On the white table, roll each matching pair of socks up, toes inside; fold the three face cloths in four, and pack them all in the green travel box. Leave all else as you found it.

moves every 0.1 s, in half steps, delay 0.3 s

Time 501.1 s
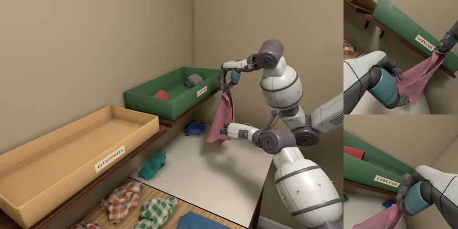C524 R557578494479593530447464576000t521552651i530567653m506569653e647629476 L565618466518541590598500480041t521473653i530412655m506411654e612652315

hold
hold
hold
L501506508
L502510518t500498500i500502500m500502500
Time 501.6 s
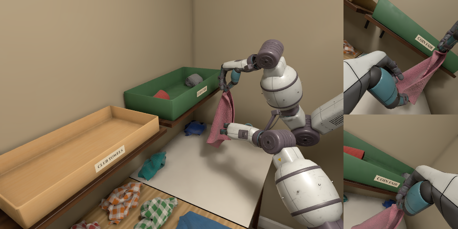C524 R557578494479593530447464576000t521552651i530567653m506569653e647629476 L565618466518541590598500480041t521473653i530412655m506411654e612652315

L504518531t500497500m500501500e488500517
L505522539t500494499i500504499m500502499e472498515
L507526543500500498500t500499500i500501500m499500500e476498519
L505526541t500497500i500502500m500501500e477500521
L504520533t500501500i500500501e476498515
L503516525t500499500e475498509
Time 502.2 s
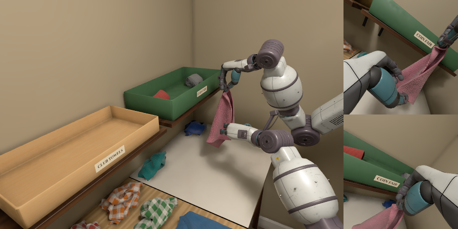C524 R557578494479593530447464576000t521552651i530567653m506569653e648629476 L566622473518541590598500480035t521469653i530415654m506413654e609652319

Lt500501500m500501500e485498506
L502504504
hold
hold
hold
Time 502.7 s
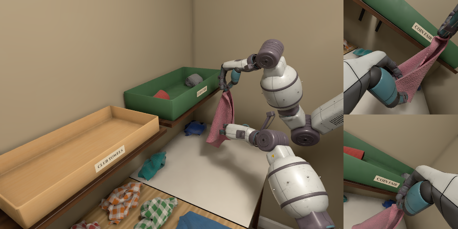C524 R557578494479593530447464576000t521552651i530567653m506569653e648629476 L567626479518540590598499480034t521469653i530415655m506414654e605652322

hold
hold
hold
Lt500498500i500502499m500502500
Li500503499m499500500
Lt500500501i500502500
